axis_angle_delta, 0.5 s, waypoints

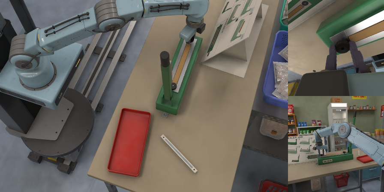R 664 320 92, 0 0 -100, -29 -96 0, 27. Base. Camera 823 -599 1329, -18 42 -89, 94 34 -3

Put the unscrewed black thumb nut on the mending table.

position: -1.2 -0.4 0.1; rotation: 0.00 0.00 1.00 60.8; gripper: 2.1
base: 0.0 0.0 0.0
